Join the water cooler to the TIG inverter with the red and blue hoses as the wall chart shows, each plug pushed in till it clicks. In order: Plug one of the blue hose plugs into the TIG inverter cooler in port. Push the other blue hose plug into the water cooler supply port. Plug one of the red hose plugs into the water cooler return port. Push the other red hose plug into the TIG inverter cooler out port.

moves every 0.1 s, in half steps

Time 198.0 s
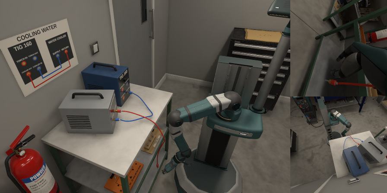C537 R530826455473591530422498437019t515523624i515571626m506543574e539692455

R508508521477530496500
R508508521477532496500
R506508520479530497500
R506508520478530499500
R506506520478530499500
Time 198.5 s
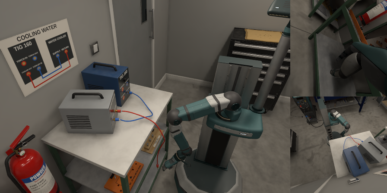C537 R533829460483597516407489466019t515523624i515571626m506543574e539696461

R505506522478532499500
R503508523478530499500
R503508523478530499500
R504506521478530499500
R503506523478532501500
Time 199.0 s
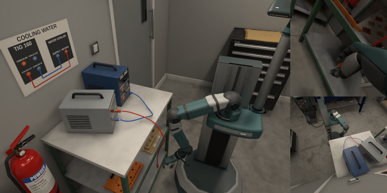C537 R534830465486599502401487493019t515523624i515571626m506543574e540699468

R501506522479530502500
R501506522479530502500
R501508522478530501500
R500508524478532501500
R498506523479530502500
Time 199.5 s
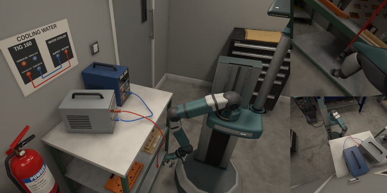C537 R534832470483597484405488528019t515523624i515571626m506543574e541702475

R498506523479530502500
R498506523479530504500
R498506523479530504500
R498506523479530504500
R498506523479530504500
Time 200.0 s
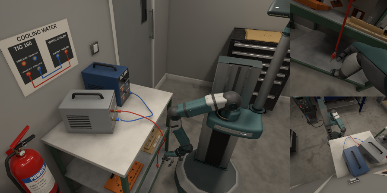C537 R533834475474592471417494555019t515523624i515571626m506543574e542705481

R496506524478530505500
R496506524478530505500
R496506524478530505500
R494506524478530505500
R495506522479528504500
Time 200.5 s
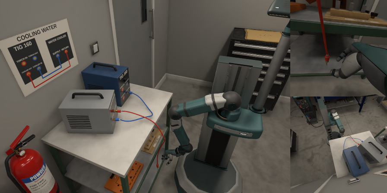C537 R531835481460583461435504576019t515523624i515571626m506543574e545708487

R495504520483524503500
R495504515488516503500
R498502510492512503500
R499500506
hold
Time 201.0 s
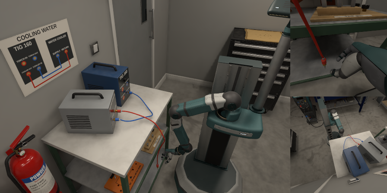C537 R530836484454579459444510582019t515523624i515571626m506543574e546710489

R499500502500500500500
R500500500
R498502499
R490510498497500501500
R481518498
R473524497497500501500
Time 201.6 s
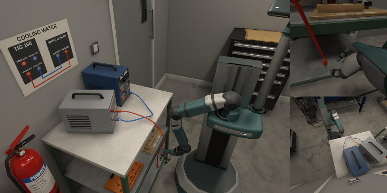C537 R528838483453578458444511582019t515523624i515571626m506543574e546711489

R470528498497500501500
R475522498497502501500
R483516499497502501500
R491508500
hold
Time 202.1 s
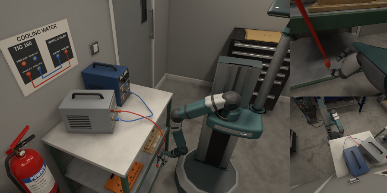C537 R522843483452576457445512583019t515523624i515571626m506543574e548715487

hold
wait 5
R490498493500498500500
R480496487500494500500
R477498483500494500500
R479498484499494502500
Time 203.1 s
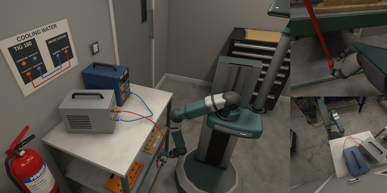C537 R519842480453576455443512581019t515523624i515571626m506543574e547714485

R482498486
R487498490500496500500
R494500495
hold
hold
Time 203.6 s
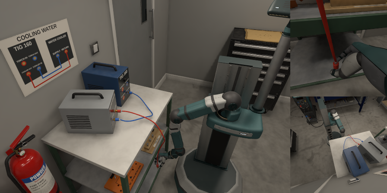C537 R516842478454576454440512579019t515523624i515571626m506543574e546714483

Rt500504500i500494500
hold
Rt500504500i500494500
Rt500504500i500494500
Rt500504500i500494500
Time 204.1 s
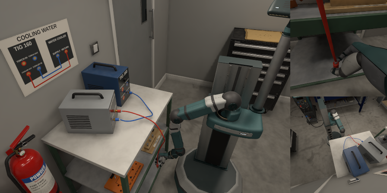C537 R516842478454576454440512579011t515528624i516564626m506543574e547714483

Ri500494500
Rt500504500i501493500
Rt500507498i501491497
Rt502521492i504479490m500500497
Rt504534485i507468482
